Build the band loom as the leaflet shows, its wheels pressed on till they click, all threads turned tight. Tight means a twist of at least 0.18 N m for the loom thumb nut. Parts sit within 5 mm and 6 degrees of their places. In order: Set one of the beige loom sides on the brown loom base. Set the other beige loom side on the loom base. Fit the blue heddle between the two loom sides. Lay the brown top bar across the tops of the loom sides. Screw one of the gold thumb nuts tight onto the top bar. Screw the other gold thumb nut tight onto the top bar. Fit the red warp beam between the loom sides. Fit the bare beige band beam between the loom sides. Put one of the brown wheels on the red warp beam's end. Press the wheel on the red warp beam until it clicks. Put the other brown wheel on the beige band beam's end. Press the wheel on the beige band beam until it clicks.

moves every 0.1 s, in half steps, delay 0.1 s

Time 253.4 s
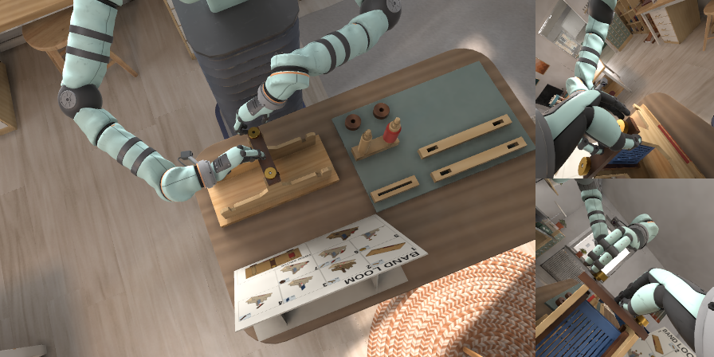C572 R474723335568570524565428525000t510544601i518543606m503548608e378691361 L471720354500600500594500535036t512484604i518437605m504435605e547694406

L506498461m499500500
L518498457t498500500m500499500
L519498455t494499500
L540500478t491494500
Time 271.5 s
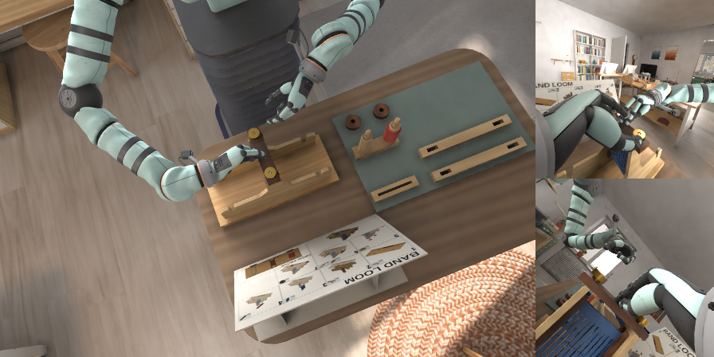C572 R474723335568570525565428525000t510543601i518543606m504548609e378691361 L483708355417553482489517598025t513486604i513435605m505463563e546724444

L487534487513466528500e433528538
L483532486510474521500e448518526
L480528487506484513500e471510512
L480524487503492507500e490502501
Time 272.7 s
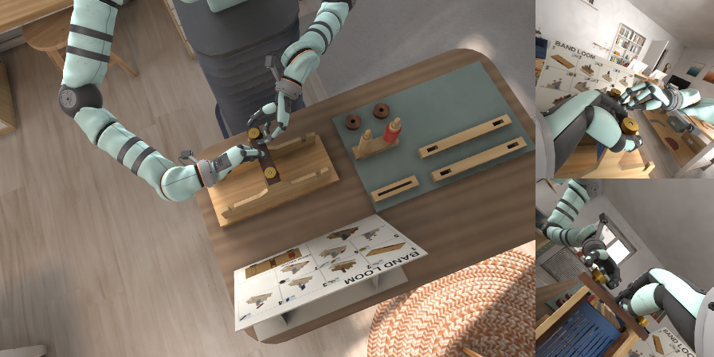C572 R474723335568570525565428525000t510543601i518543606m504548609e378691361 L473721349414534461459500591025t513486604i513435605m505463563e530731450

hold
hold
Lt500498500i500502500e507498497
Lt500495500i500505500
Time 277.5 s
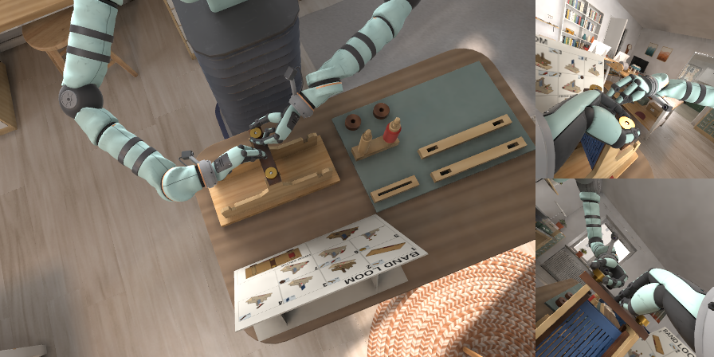C572 R474723335568569525565428525000t510545601i518545606m503550609e379691361 L472721349406535502502500600010t517477604i514445605m505462553e564700424

L506498502499490502500t497507500i499492500m500500505
L502498504501480503500t495508500i498491500m500500505
L500498504501470503500t497506501i499495501m500500505
L501498503500462500500t499502501i500500501m500500504
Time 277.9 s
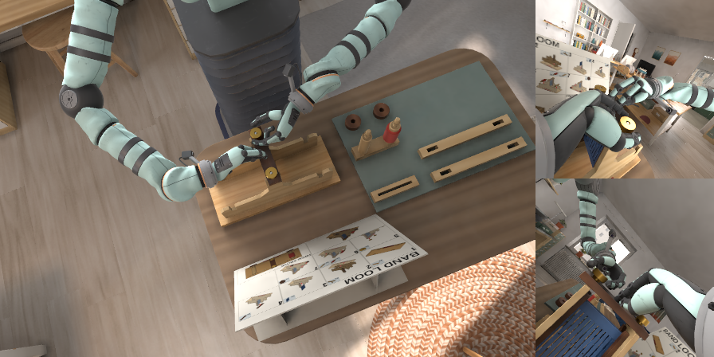C572 R474723335568569525565428525000t510544601i518545606m504550609e378691361 L473721349406534492491500600021t513484604i513437605m505463558e560708430

L501500503500460500500m500501504
L501500503500464500500i500502500
L499498502500472500500t500499500
L500500500500480500500
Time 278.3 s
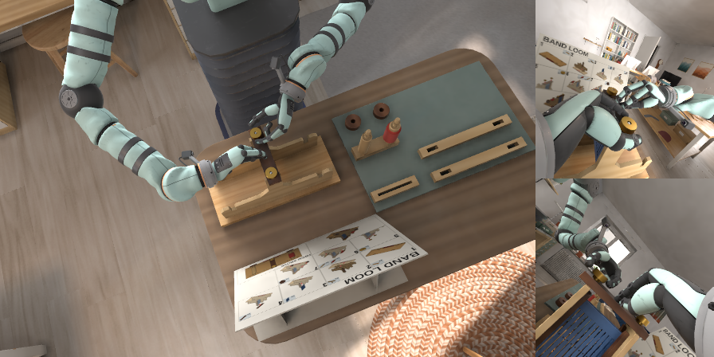C572 R474723335568569525565428525000t510544601i518545606m503550609e379691361 L473721349412535467465500594021t513485605i513438606m505464562e541726445

hold
hold
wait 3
L498498499
hold
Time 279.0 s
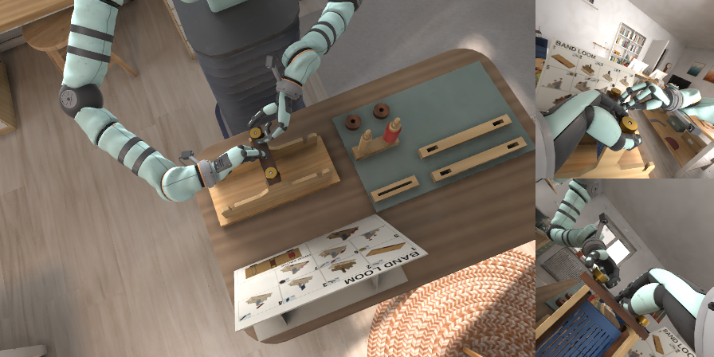C572 R474723335568569525565428525000t510544601i518545606m503550609e378691361 L473721349414534462459500591021t513484605i513438605m505464562e534730449

hold
hold
L506500499500502500500t500495500i500505500
L508500498
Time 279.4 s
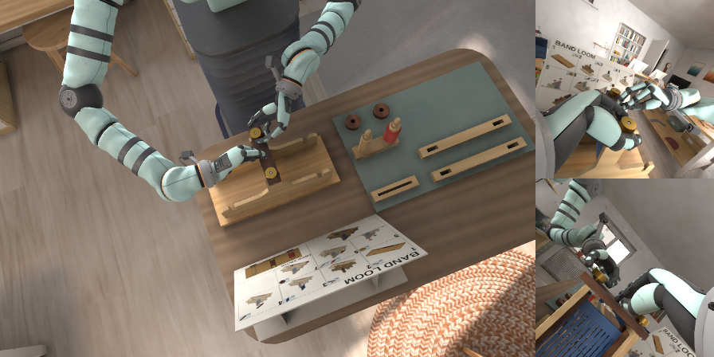C572 R474723335568569525565428525000t510544601i518545606m503550609e378691361 L473721349414534462459500591021t513484605i513438605m505464562e534730449

L507500497500502500500t500495500i500506500
L504498498t500495500i500506500
Lt500496500i500501500
Lt500494499i501508498
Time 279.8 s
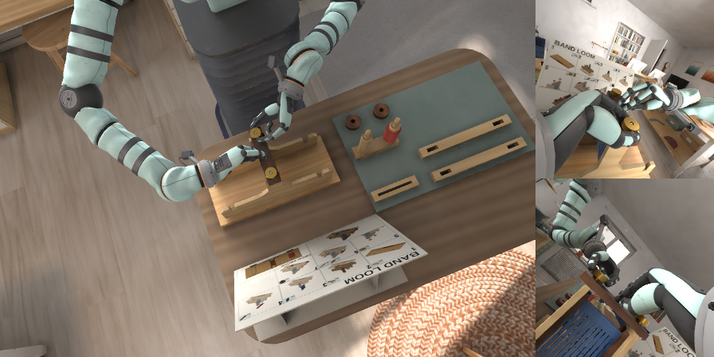C572 R474723335568569525565428525000t510544601i518545606m503550609e378691361 L474721349414534463460500592014t512479605i512442606m506464562e536729449

Lt502479493i504522492m500500498
Lt504467485i506534483m500500497
Lt505464481i507537479
Lt504464481i506537479m500500497
Lm500500497
hold
Lt505464482m500500497
L501500498500506500500
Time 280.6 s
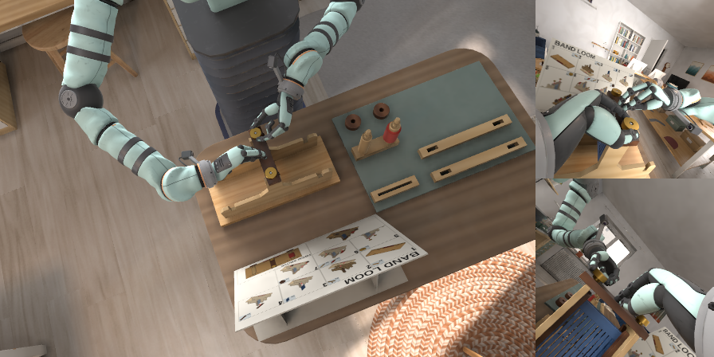C572 R474723335568569525565428525000t510544601i518545606m503550609e378691361 L474721349414534463460500592010t513477604i513444605m506464557e536729449

L502500497500512500500
L502498497500512500500m500500498
L502498497500512500500
L501498498500514500500
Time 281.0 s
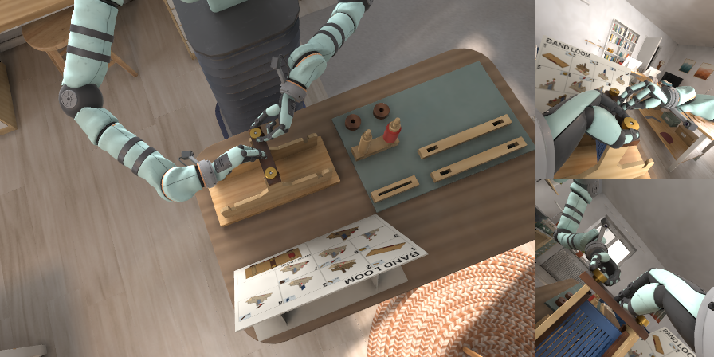C572 R474723335568569525565428525000t510544601i518545606m503549609e378691361 L474721349412535469467500594010t513477604i513444605m506464555e540727446

L501498498502512501500
L502498497502508501500m500499499
hold
hold
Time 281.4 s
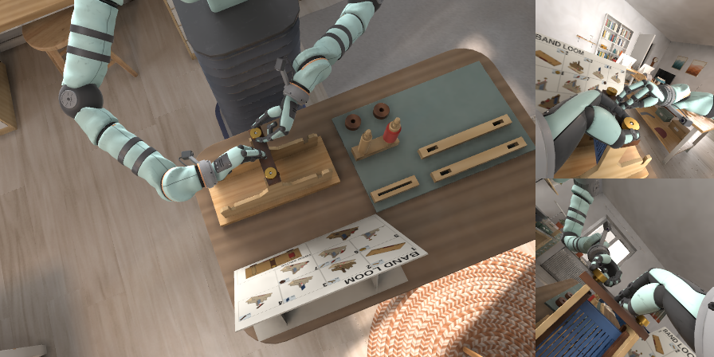C572 R474723335568569525565428525000t510544601i518545606m503549609e378691361 L474721349410534474473500596011t514478604i513445605m506463553e546723443

L498498499500508500500
L499498497500512500500
L499498497500514500500
L499498497500514500500
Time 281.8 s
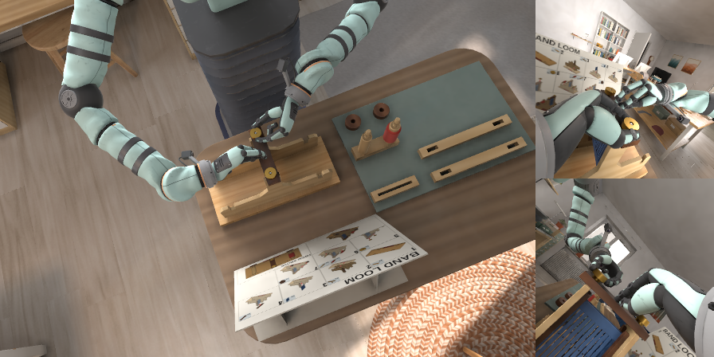C572 R474723335568569525565428525000t510544601i518544606m503549609e378691361 L474721349409534479478501597011t514478604i513445605m506463553e549721441

L499498497502514501500
L499498497502514501500
L501498498
hold
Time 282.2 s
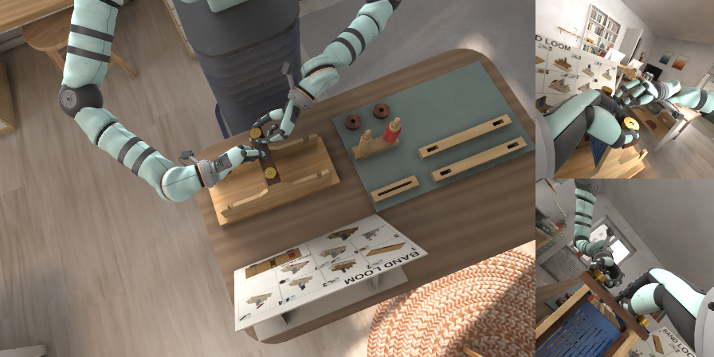C572 R474723335568569524565428525000t510544601i518544606m503549609e378691361 L474721349407534487486500599011t514478604i513445605m506463553e556715436

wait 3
Lt503462481
L499498502
hold
hold
L497498501500508500500
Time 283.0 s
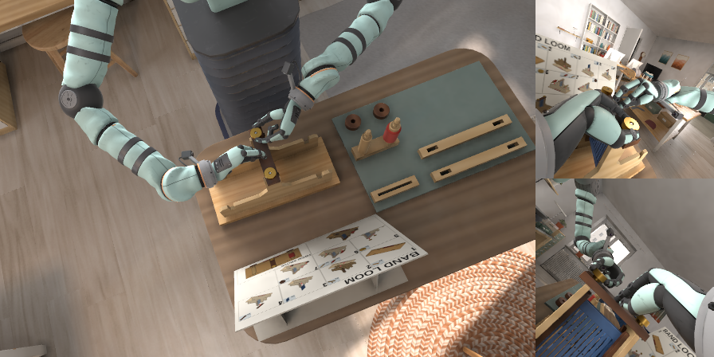C572 R474723335568569525565428525000t510544601i518544606m503549609e378691361 L475721349407534487486500599011t514478604i513445605m506463553e557714436

L498498499500514500500
L498498499500514500500
L497498498501514498500
L496498500503516499500
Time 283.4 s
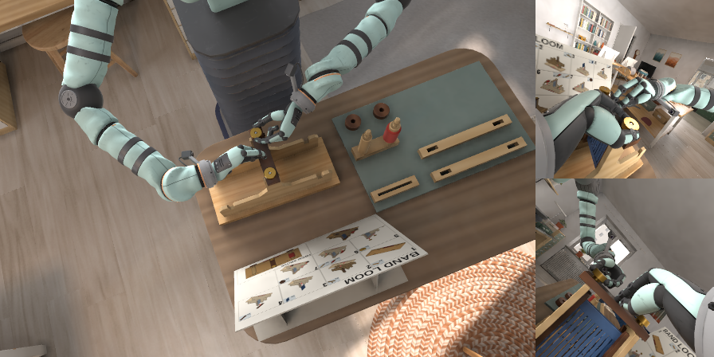C572 R474723335568569525565428525000t510544601i518544606m504549609e378691361 L474721349406534494494501600011t514478604i513445605m506463553e561709431

L498498499502514501500e530426453
L504498498
hold
hold
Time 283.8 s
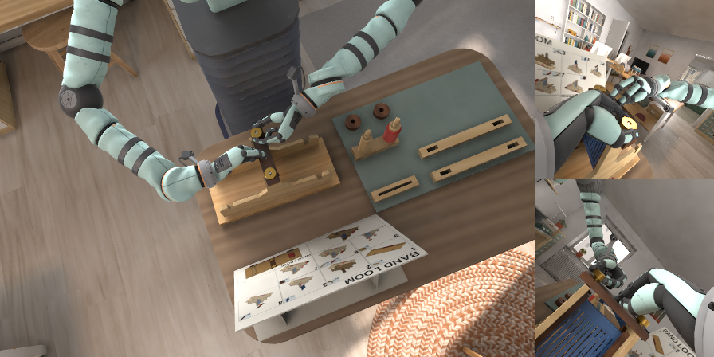C572 R474723335568569525565428525000t510544601i518544606m503549609e379691361 L474721349406534501501500600010t513476604i513445605m506463553e565697424

L501498498500500500500
hold
hold
hold
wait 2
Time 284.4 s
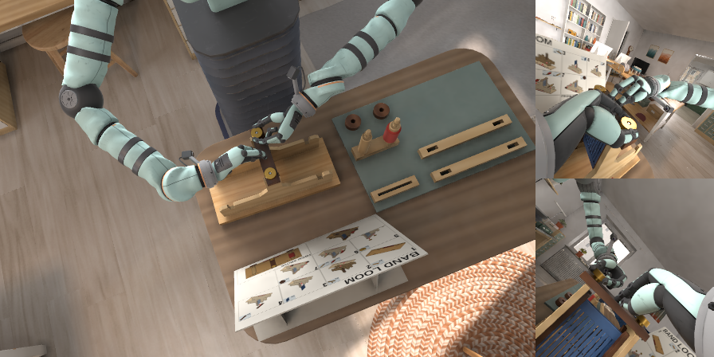C572 R474723335568569524565428525000t510544601i518544606m503549609e379691361 L474721349406534500501500600009t513476604i513446605m506463553e565698424

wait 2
L503498499501500498500t502473489i504526488
L503496499499502497500t500492498i501508498
L503496499499502497500t500501500i500499500
Lt500501500
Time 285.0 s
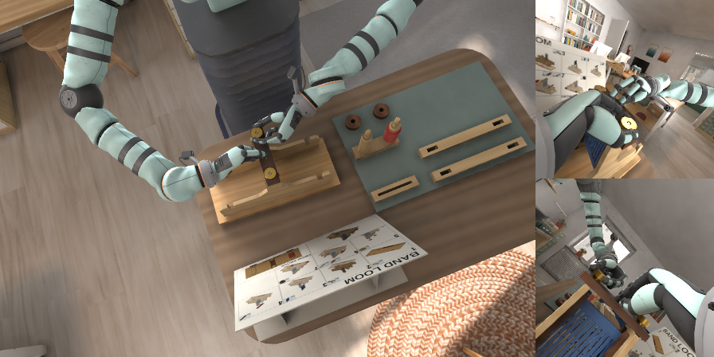C572 R474723335568569524565428525000t510544601i518544606m503549609e379691361 L474721349406535501501500600011t513477604i514445605m506463553e565697424

Lt500501500i500499500
L500498500t500501500i500499500
L498498503501494503500t500507500i500494500m500500502
L498498503501486503500t500508500i499492500m500500505
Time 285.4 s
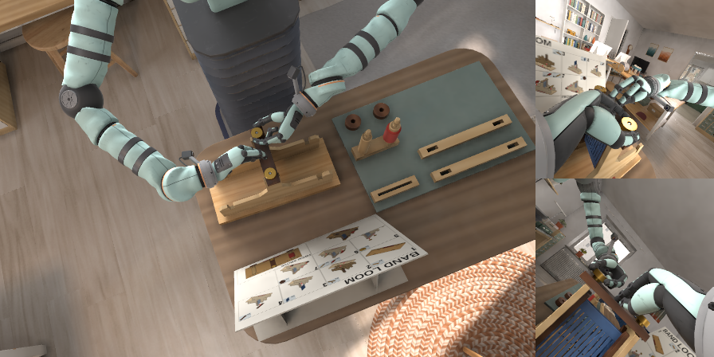C572 R474723335568569524565428525000t510544601i518544606m503549609e378691361 L474721349406535501501500600015t513480605i513442605m506463553e566697424

L501498503499476502500t500505500i499492500
L502498504499468502500i500498500m500500505
L502500504500464500500t500499500i500501500m500500505
L501500503500464500500i500503500m500501504
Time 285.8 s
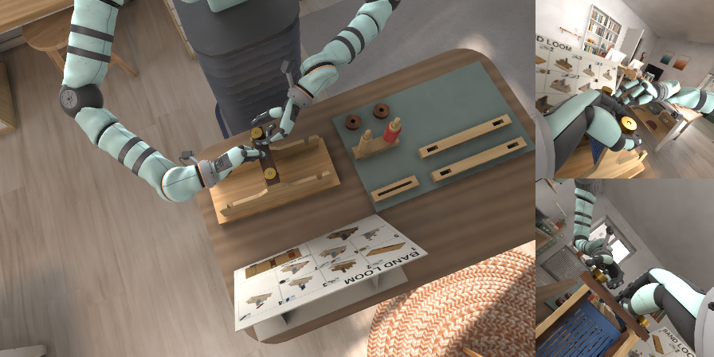C572 R474723335568569524565428525000t510544601i518544606m503549609e378691361 L474721349408534483481500598024t512485604i513435605m506463559e556715436

L499498502500464500500
L498498503500466500500i500501500
L498498503500474500500e431530537
L499498502500482500500e461514520
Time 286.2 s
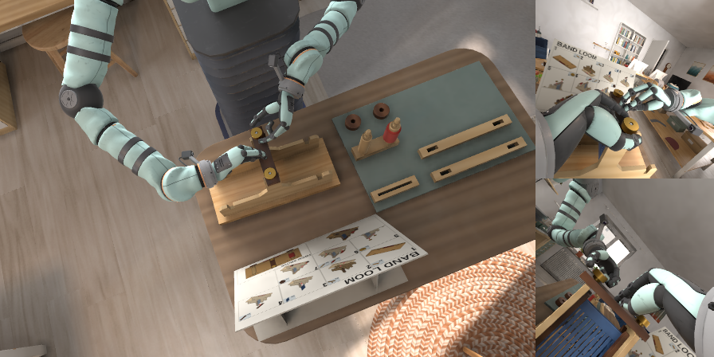C572 R474723335568569524565428525000t510544601i518544606m503549609e379691361 L475721350415535460457500590022t513485605i513437605m506464562e536729449

hold
L499500497500504500500
L500500496500510500500
L502500497500510500500
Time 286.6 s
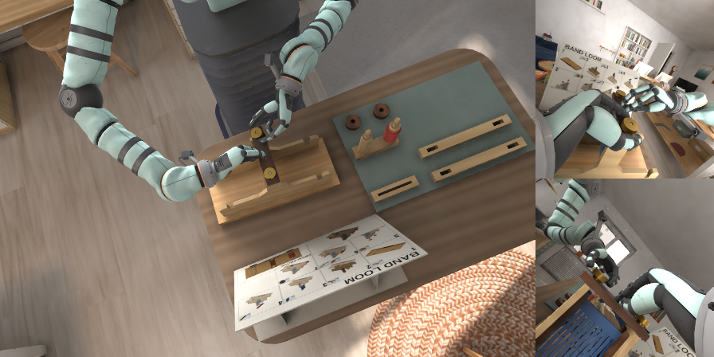C572 R474723335568569524565428525000t510544601i518544606m503549609e379691361 L475721349417535457454500589022t513485605i513437605m506464562e532731451

L501498498500510500500
L501498498500508500500
hold
hold
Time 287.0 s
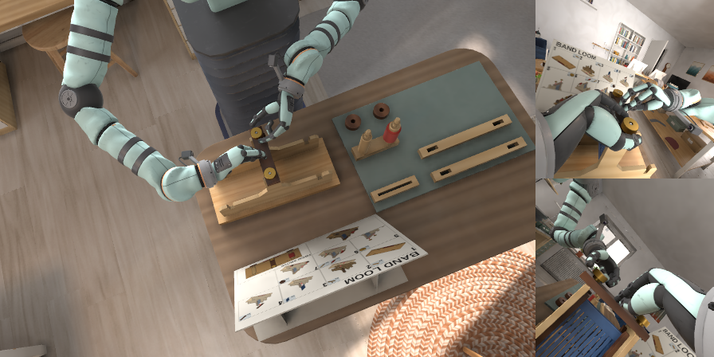C572 R474723335568569524565428525000t510544601i518544606m503549609e378691361 L475721349414535462460500592022t513485605i513437605m506464562e538728449

hold
hold
L502498497
hold
L502500497
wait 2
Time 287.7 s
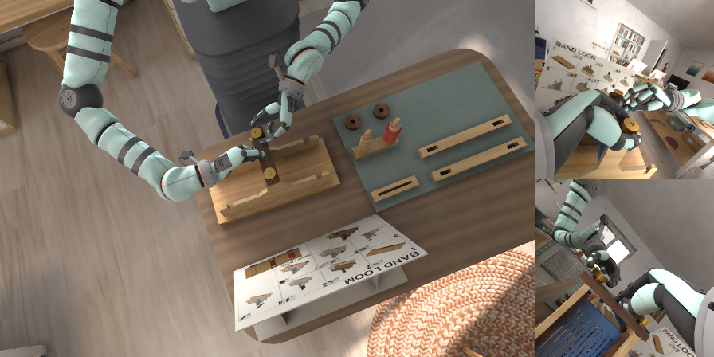C572 R474723335568569524565428525000t510544601i518544606m503549609e378691361 L475721349414535462460500592022t513485605i513437605m506464562e538728448

Lt500497500i500503500
Lt500495500i500505500
Li500505500
Lt500495500i500506500
Lt500496500i500506500
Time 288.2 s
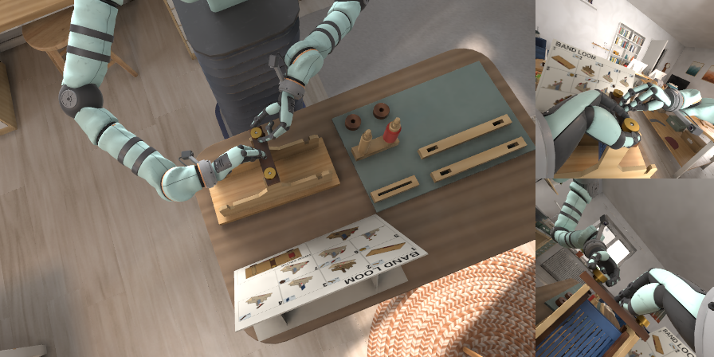C572 R474723335568569524565428525000t510544601i518544606m503549609e378691361 L475721349414535462460500592015t513481605i513441605m506464562e538728448

Lt500501500i500506500
Lt501491498i502509498
Lt503473490i505525489m500500498
Lt505459479i508538477m500500497
Lt506457475i509540473
Lt506457475i509540473m500500497
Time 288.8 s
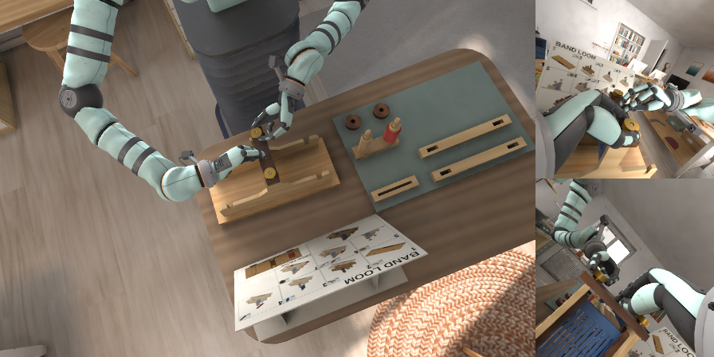C572 R474723335568569524565428525000t510544601i518544606m503549609e378691361 L475721349414535462460500592011t513478604i512445605m506464560e538728448

Li509541473m500500497
hold
Li509541472m500500497
hold
L503498499500502500500
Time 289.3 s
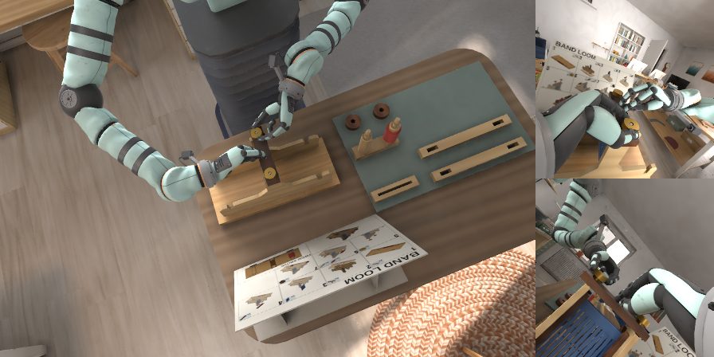C572 R474723335568569524565428525000t510544601i518544606m503549609e379691361 L475721349414535462460500592010t513477604i513445605m506464556e538728448

L501498498500506500500m500500498
L502498497500508500500
L502498497500510500500
L502498497500512500500m500499499
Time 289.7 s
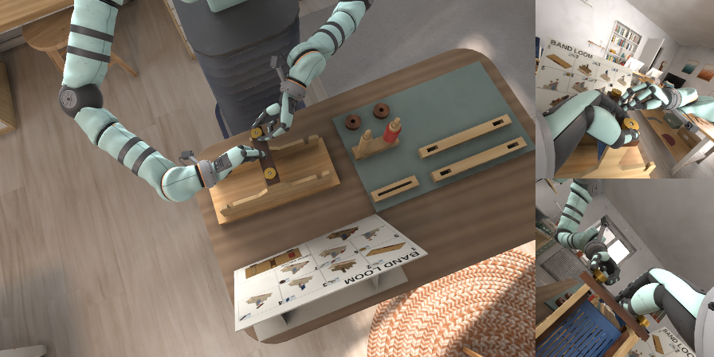C572 R474723335568569524565428525000t510544601i518544606m503549609e378691361 L475721349412535466464500593010t513476604i513444605m506464554e541727447

L502498497502512501500
L502498497502510501500
L504498498500506500500
L501498498
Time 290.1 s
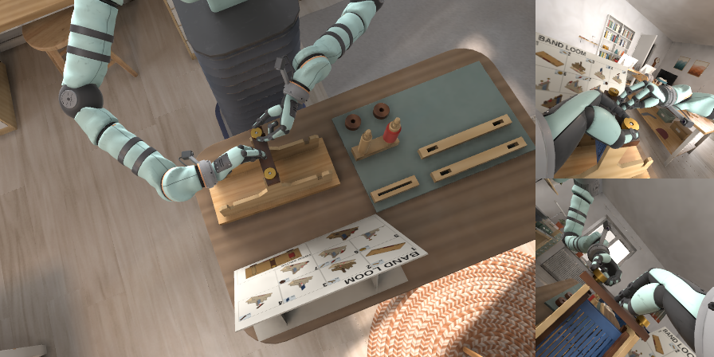C572 R474723335568569524565428525000t510544601i518544606m503549609e378691361 L475721349410535473471500596010t513477604i513445605m506463553e547723443

hold
hold
L501498498500506500500
L501498498500510500500
L501498498500512500500
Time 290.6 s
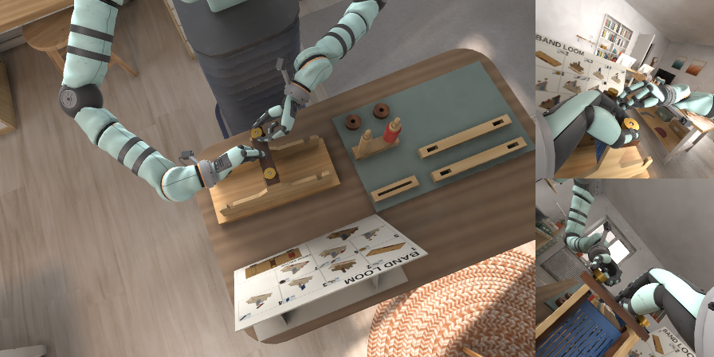C572 R474723335568569524565428525000t510544601i518544606m503549609e378691361 L475721349410535475474500596010t513477604i513445605m506463553e549722442

L502498497500512500500
L501498498500512500500
L501498498502512501500i509540474
hold
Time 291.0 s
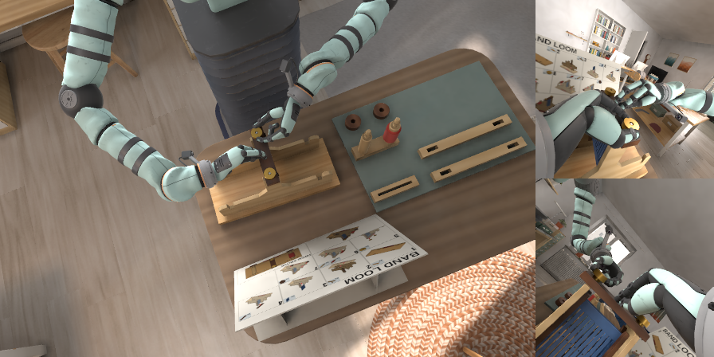C572 R474723335568569524565428525000t510544601i518544606m503549609e378691361 L475721349408534482481500598010t514477604i513445604m506463553e555717438

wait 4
L500496500
hold
hold
Lt503465484i507533484
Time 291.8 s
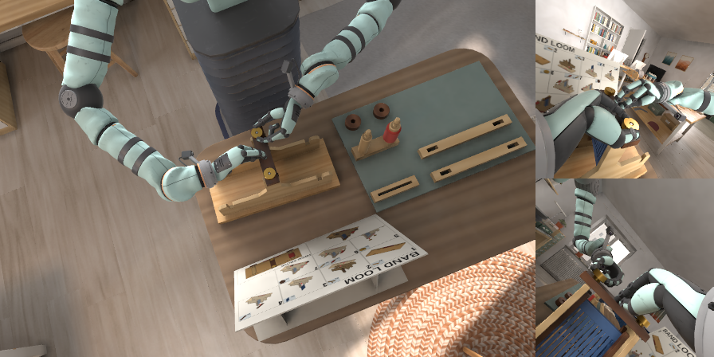C572 R474723335568569524565428525000t510544601i518544606m503549609e378691361 L475721349408534484483500598011t514477604i513445604m506463553e556715437

Lt500487497i502512497
Lt500501500i500499500
Li500499500
L497498501500502500500t500501500i500498500
Lt500502500i500499500
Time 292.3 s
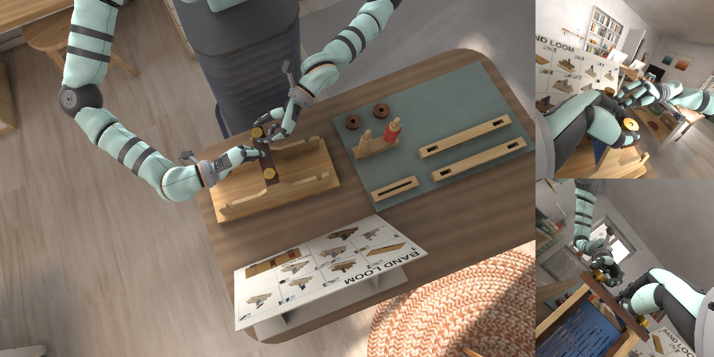C572 R474723335568569524565428525000t510544601i518544606m503549609e378691361 L475721349407534484483500599014t513479605i512442605m506463553e557714436

Lt500506499i500495500m500500501
Lt500507500i501492500m500501505
Lt500505500i501492500m500502506
Lt499502500i500497500m500501506
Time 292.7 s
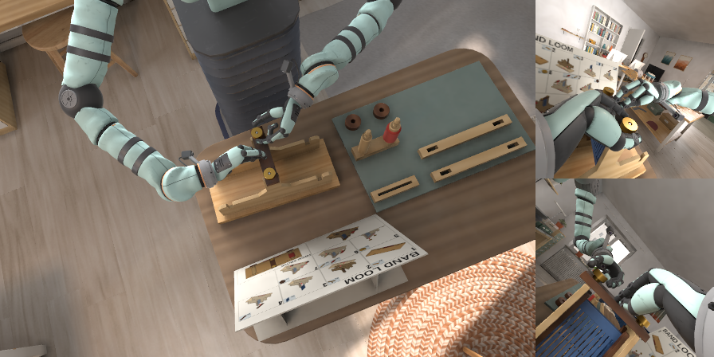C572 R474723335568569524565428525000t510544601i518544606m503549609e378691361 L475721349407534485484500599022t513485604i513436605m506463556e557714436

Li500502500m499500505
Lt500499500
Lt500499500
hold
Lm500500501
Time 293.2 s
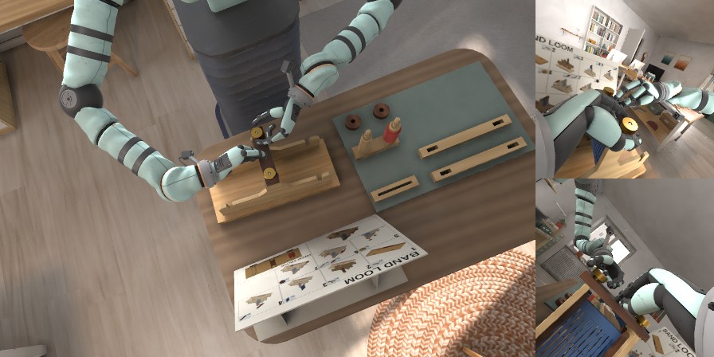C572 R474723335568569524565428525000t510544601i518544606m503549609e378691361 L475721349407534485484500599022t513485604i513437605m505464562e557714436

hold
hold
L502500497
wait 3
L509492501
L519484503
